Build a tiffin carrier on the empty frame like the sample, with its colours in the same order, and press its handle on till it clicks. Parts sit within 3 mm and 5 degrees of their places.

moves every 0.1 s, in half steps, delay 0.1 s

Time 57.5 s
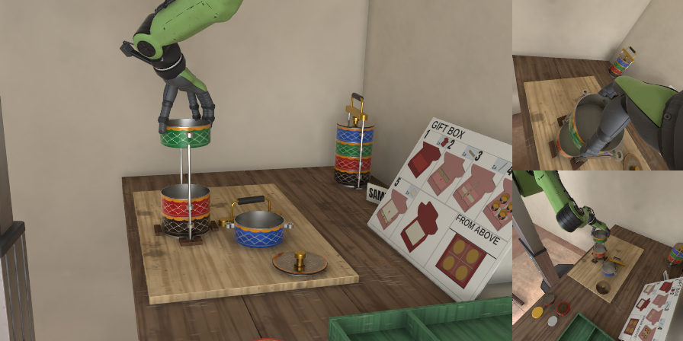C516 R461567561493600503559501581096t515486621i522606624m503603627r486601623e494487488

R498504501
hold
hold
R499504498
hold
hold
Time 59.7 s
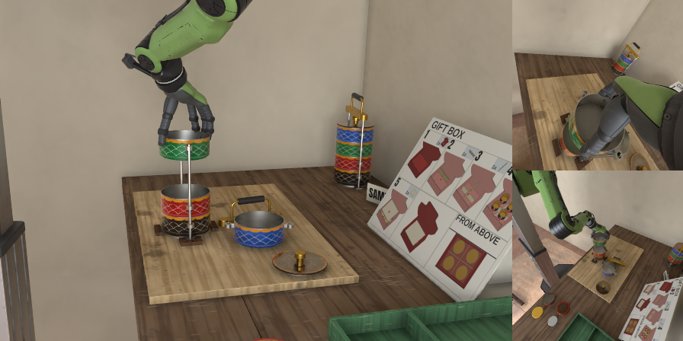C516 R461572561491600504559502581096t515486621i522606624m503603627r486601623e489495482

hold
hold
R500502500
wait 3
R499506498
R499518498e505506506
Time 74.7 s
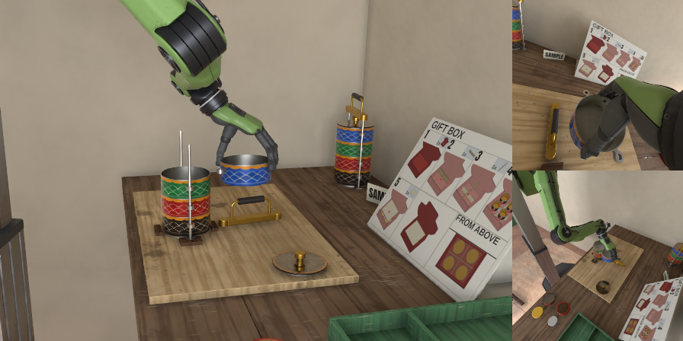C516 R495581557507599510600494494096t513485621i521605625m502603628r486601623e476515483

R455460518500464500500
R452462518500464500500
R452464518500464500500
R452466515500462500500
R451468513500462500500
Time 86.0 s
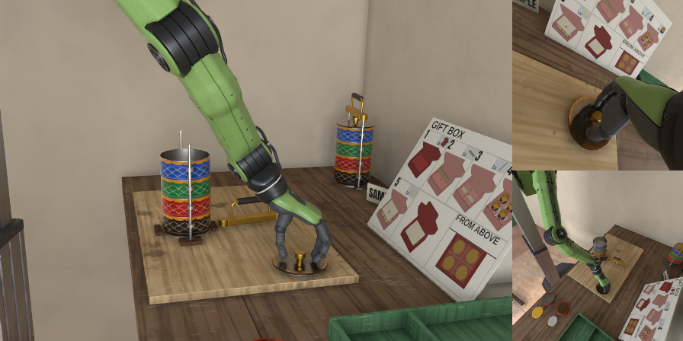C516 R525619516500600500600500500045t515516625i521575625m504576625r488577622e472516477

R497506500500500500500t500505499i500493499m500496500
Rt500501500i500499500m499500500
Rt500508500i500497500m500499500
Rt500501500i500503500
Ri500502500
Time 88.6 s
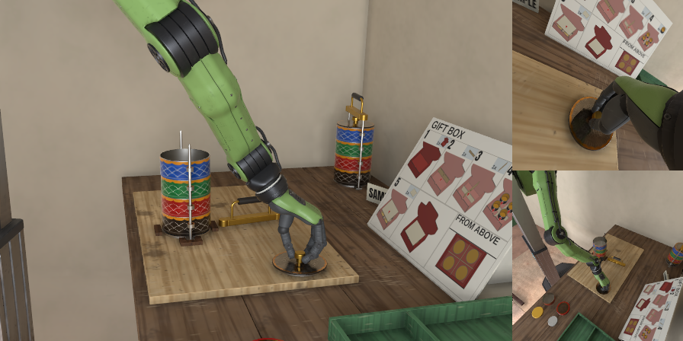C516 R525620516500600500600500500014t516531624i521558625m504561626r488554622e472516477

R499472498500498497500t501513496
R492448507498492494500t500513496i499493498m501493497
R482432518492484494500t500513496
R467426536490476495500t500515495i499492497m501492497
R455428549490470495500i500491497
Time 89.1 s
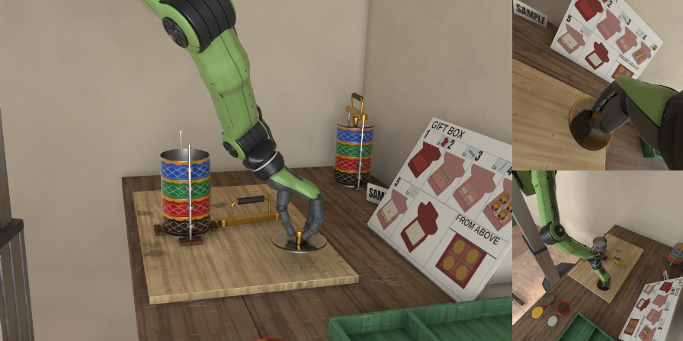C516 R522604520505600496599496511013t516532624i521558625m504561626r488554622e481502472

R446434557492470497500
R440440562492470497500
R437444562495470497500
R436444560496472498500
R434446559497472497500
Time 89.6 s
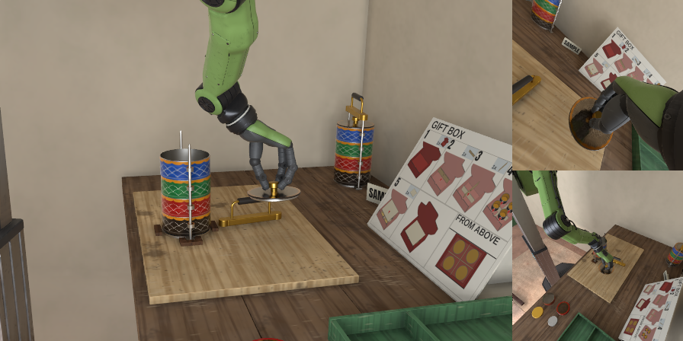C516 R507585537510599492592494538013t515532624i522557625m504561626r488554622e491490478

R433446557497470497500
R430446557499470498500
R428448554499470498500
R425450551500468500500
R421452546501466502500
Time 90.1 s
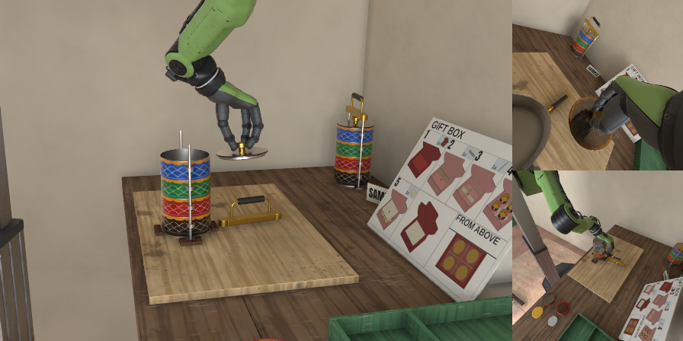C516 R489569553514599494578493563013t515532624i522557625m504561626r488554622e495484486

R418460539501464504500t501515495m500491496
R418470531501464507500
R421486518501464510500
R426504508502464511500
R436524502500468513500
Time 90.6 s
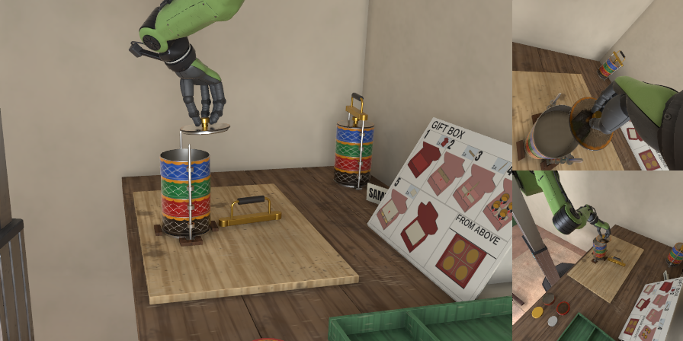C516 R468562560509600498553497585012t516532624i522557625m503561626r488554622e493489484

R453546501502476511500
R473552499503484510500
R489542499
R497528500501498504500
R498516501
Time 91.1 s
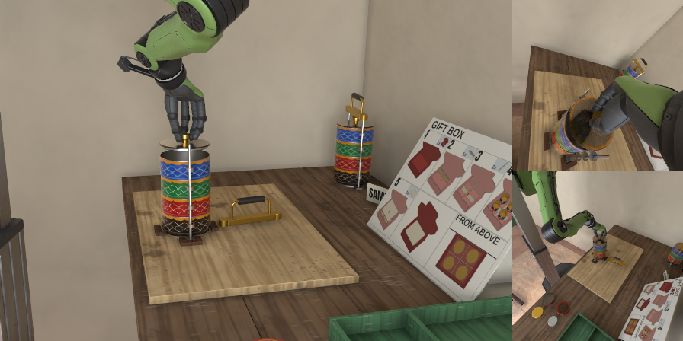C516 R462572560501600501542499591012t516532624i522557625m503561626r488554622e483501474

R500508500
hold
hold
Rm501490495
hold
R498504501
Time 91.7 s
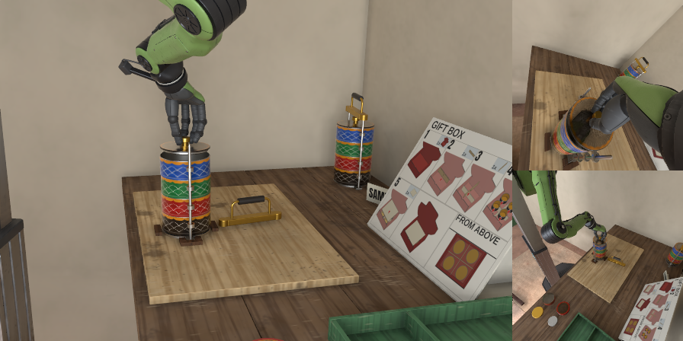C516 R462572560501600501542499591012t516532624i522557625m503561626r488554622e483502474

R497508500
R499512498499498498500
R499516498
R497518500
R497518500
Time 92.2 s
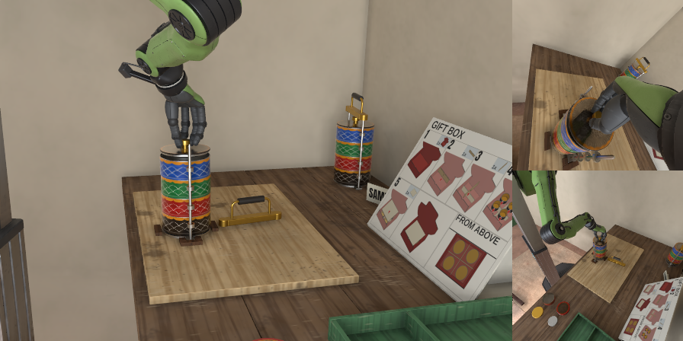C516 R462575560502600500541499591012t516532624i522557625m503560626r488554622e479505472

R498514501500498500500
R500508500
hold
hold
hold
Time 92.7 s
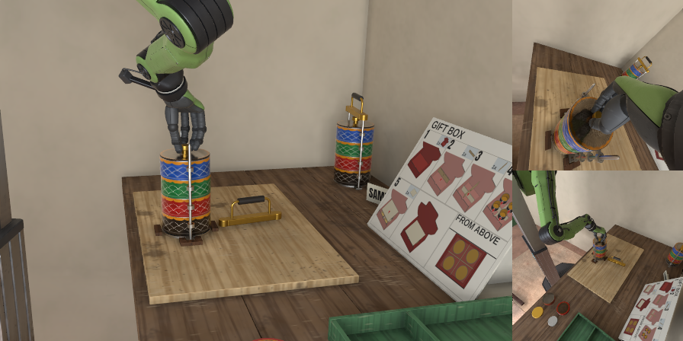C516 R462577560502600500540499592012t516532624i522557625m503560625r488554622e478507472

hold
hold
R499502498
Rt499515495i499493497
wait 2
Rt500508498i499497499m501495498
Rt501500500i500500501m500499500
Rt501499500i500502500m500501500r500502500
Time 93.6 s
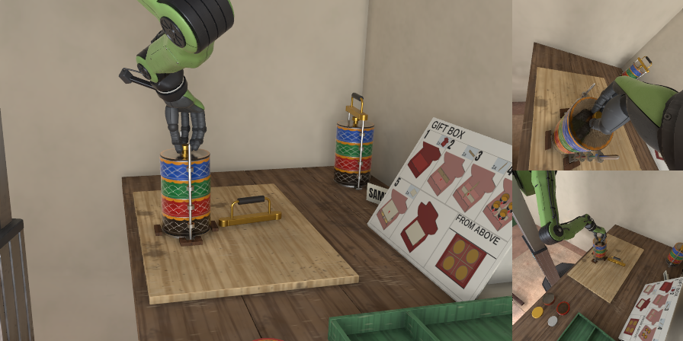C516 R462577560502600500540499592013t515531624i521557625m503561626r488554622e478506472

Rt500498500i501503500m500503500r500503500
Rt500497500i500504500m500504500r500505500
Rt500493500i500510500m500508499r500510500
Rt500495500r500510500
Rt500498500m501504500r500510500
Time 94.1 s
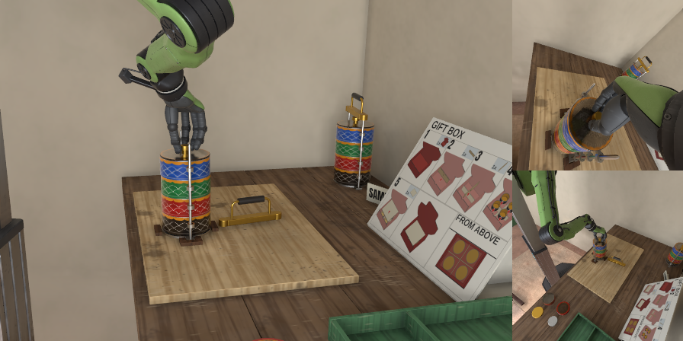C516 R462577560502600500540499592026t516525624i521565625m503567625r488562622e478506472

hold
hold
hold
hold
R498476501t499497500i500504500m500503499r500503500
R498454501500502497500
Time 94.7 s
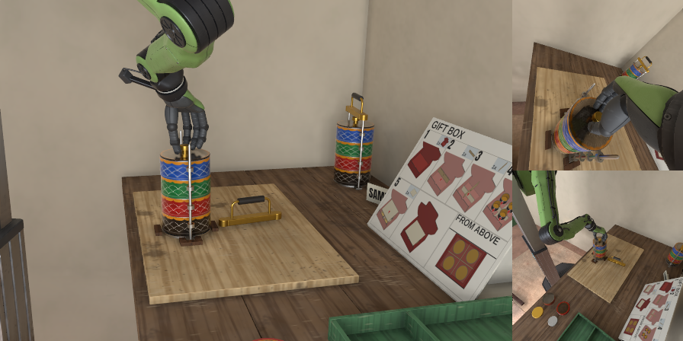C516 R462576560502600500540499592030t516524624i521569625m504570626r488570622e480504473

R503456503500514497500m500502500
R510472505501528502500t500499500
R514484507503534500500
R519494507503536500500
R522500510503538500500
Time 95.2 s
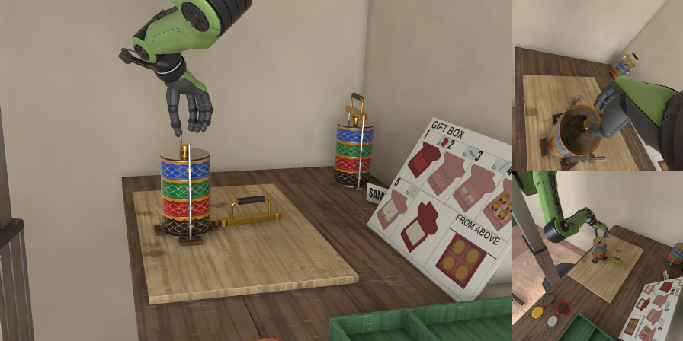C516 R464566562502600501558498582036t515522624i521573625m504572625r488572622e483503477

R526504512503538500500
R529508512503538500500
R529512512503538500500
R530514514503538500500
R532516512503538500500
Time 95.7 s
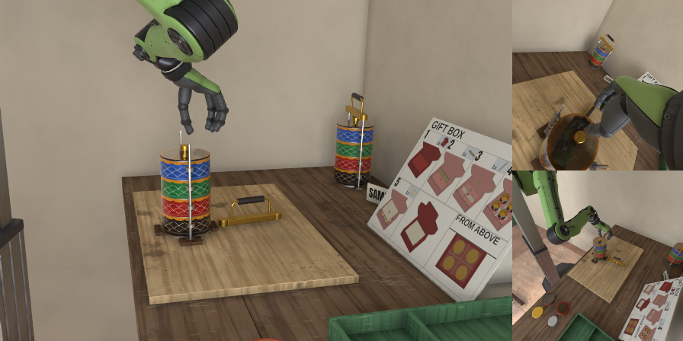C516 R472567565502600503583497556036t515522624i521573625m504572625r488573622e478513481

R532518512503538500500
R532520512501538502500
R530522514501538502500
R530522514501538502500
R530524514501538502500
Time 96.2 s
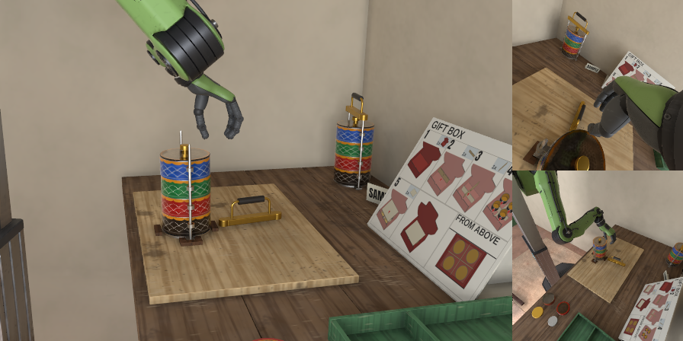C516 R481572568501600504597498523036t515522624i521573625m504572625r488573622e472521488

R529526512501538502500
R528530511500538503500
R526532509498538501500
R525532510500538503500
R523532509500538503500
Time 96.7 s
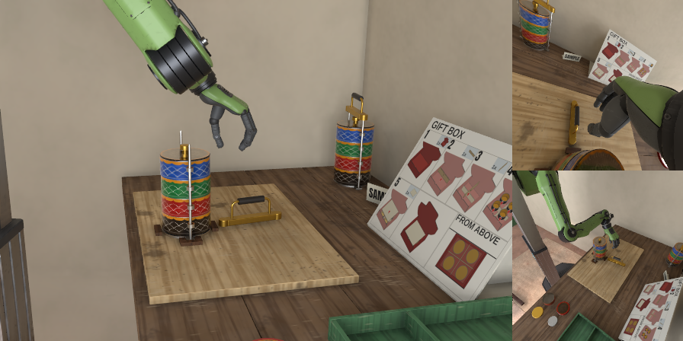C516 R489579571500600504599500487036t515522624i521573625m504572625r488573622e467527499

R523534509498538501500
R521534509498538501500
R519534507500536500500
R519536507500536500500
R516536507498538501500
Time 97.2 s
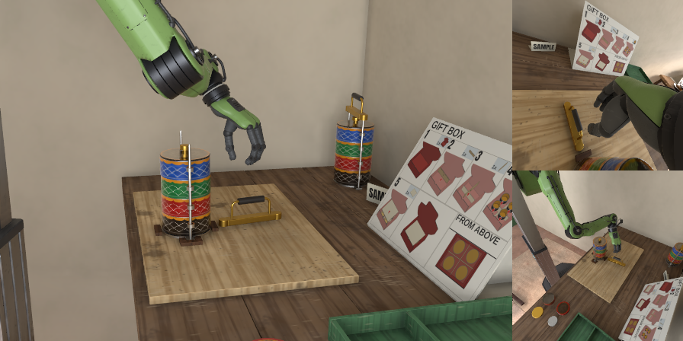C516 R496587573500600503589502453036t515522624i521573625m504572625r488573622e463530511

R515534508497538500500
R514534507499538498500
R512536505499538498500
R508534503499536498500
R504530505499532498500
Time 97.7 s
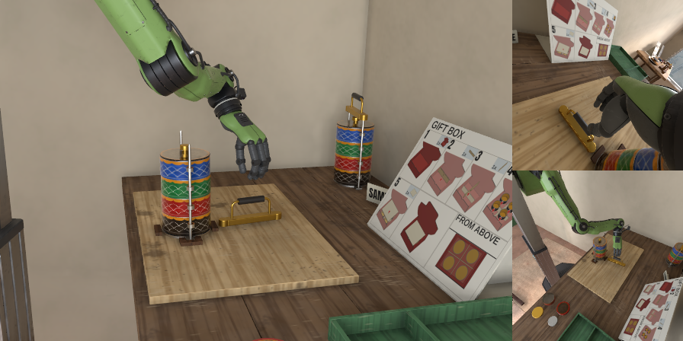C516 R500596574501600502566501425036t515522624i521573625m504572625r488573622e460530525

R503524503499526498500
R501518502499518498500
hold
hold
R500504503500500500500
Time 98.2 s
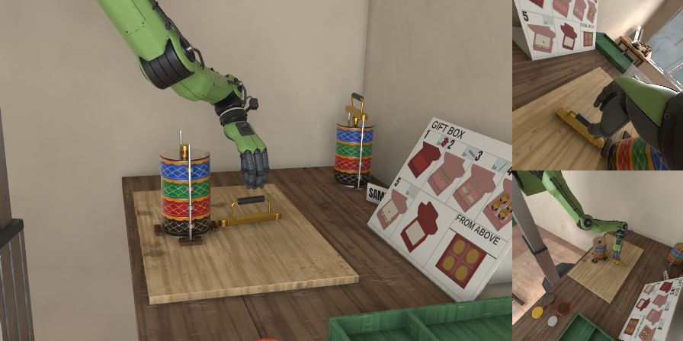C516 R500600574502600500553499415036t515522624i521573625m504572625r488573622e458529531

R500504503
hold
hold
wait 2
R500504506
hold
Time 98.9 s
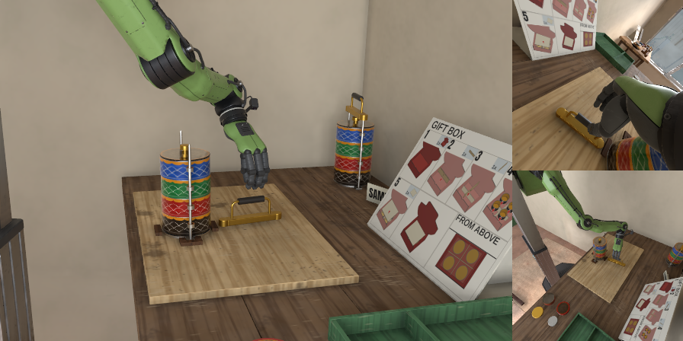C516 R500600574502600500552499415036t515522624i521573625m504572625r488573622e458529532

hold
hold
R500520503501500502500
R500536503503500503500
R500544503503500503500
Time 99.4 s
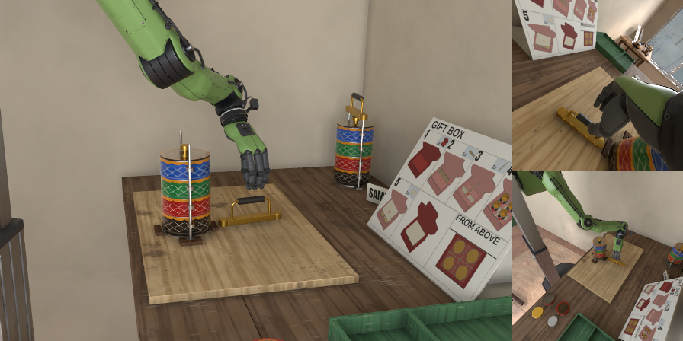C516 R500603574501600501552500415036t515522624i521573625m504572625r488573622e458529533

R500544503504502502500
R500536503504502502500
R500524503
R500514503
hold
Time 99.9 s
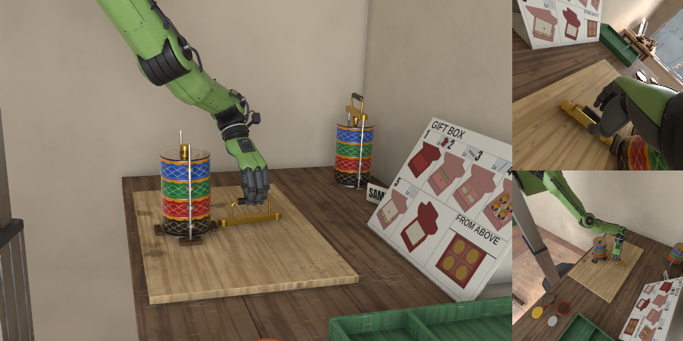C516 R500611574499600504552504414036t515522624i521573625m504572625r488573622e456528537

hold
hold
Rt500505500i500496500m500495500r500495500
hold
Rt500505500i500496500m500495500r500495500
Rt500504500i500496500m500495500r500494500
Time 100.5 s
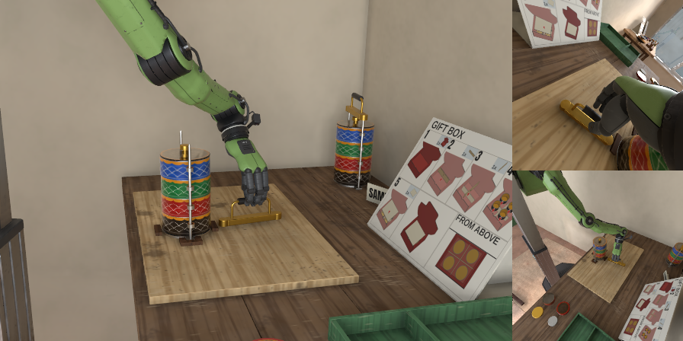C516 R500611574499600504552504414027t515526624i521569625m504568625r488568622e456528537

Rt500504500i500496500m500495500r500495500
Rt500504500i500496500m500495500r500494500
Rt500504500i500496500m500495500r500494500
Rt500504500i500496500m500495500r500494500
Rt500504500i500496500m500495500r500494500
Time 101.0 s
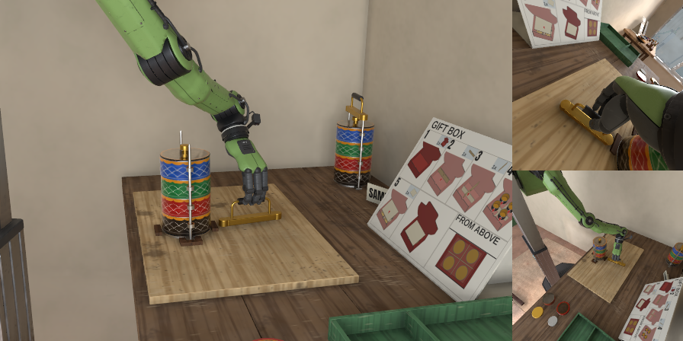C516 R500611574499600504552504414015t515532624i521563625m504560626r488559622e456528537

Rt500499500i500496500m500494500r500494500
Ri500498500m500500499r500494500
Rt501510497i499497499m500498498r500499500
Rt501521494i499493497m500497498r500502500
Rt502526491i499490496m500493497
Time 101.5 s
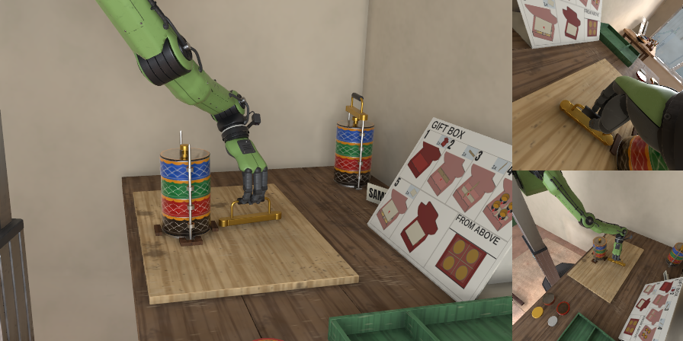C516 R500611574499600504552504414012t515533624i521560625m504558625r487555623e456528537

Rt502523492i500489496r500498499
Ri500488496m500491497r501494497
hold
hold
Rm501492496r500497499
R501494504497500500500
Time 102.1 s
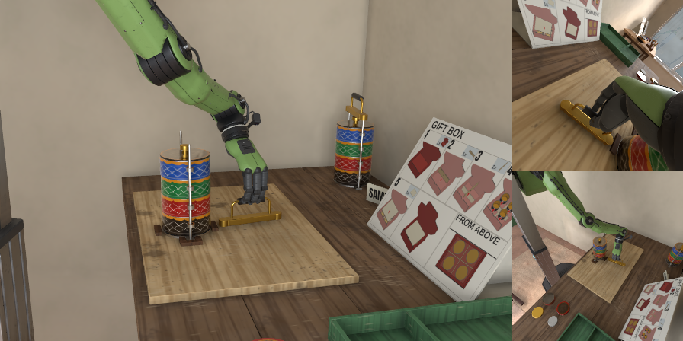C516 R500611574499600504552504414010t516534624i521560625m503557626r488554621e456528537

R498472504496500498500
R498454507495492497500
R497446508496480501500
R496444511497472503500
R493448516498466504500
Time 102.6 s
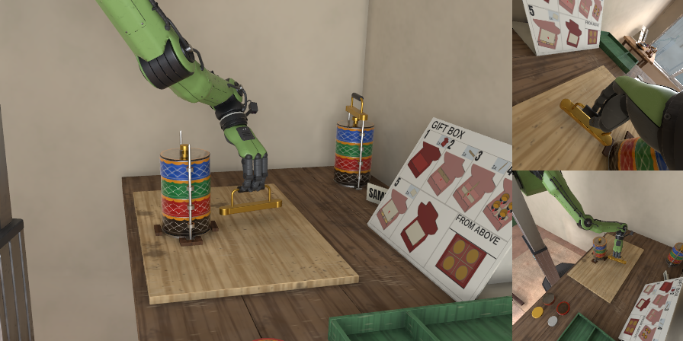C516 R500600575499600500560501420010t516534624i521560625m504557625r487553621e459530529

R488452520500462506500
R485456523501462504500
R483456523503464503500t500522491
R480456523503464503500
R478454524501462502500
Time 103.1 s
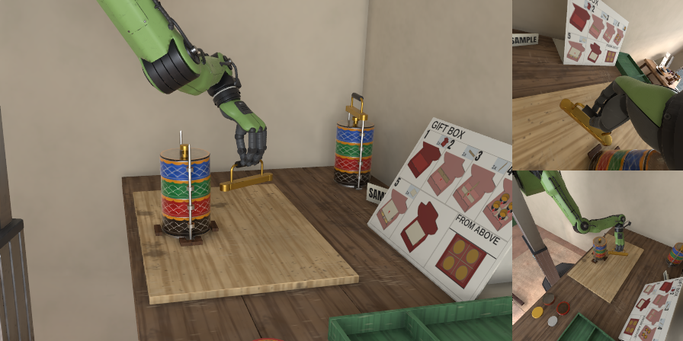C516 R497586580496600500583504445010t516534624i521560625m504557625r487553621e462530521

R477456525501462502500
R474456525501464502500
R471456522501464502500
R469456522502462499500
R466456521502462499500
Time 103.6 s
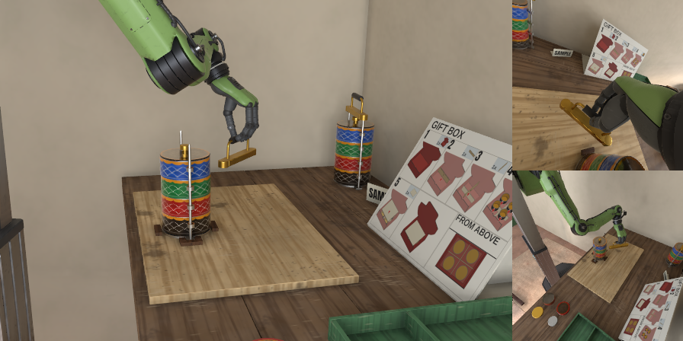C516 R491573585495600500597505477010t516534624i521560625m504557625r487553621e464529516

R463454521502462499500
R459456520502464499500
R456456519502464499500
R455456518502462499500
R453456516502464499500t499522492m501491496r500499500
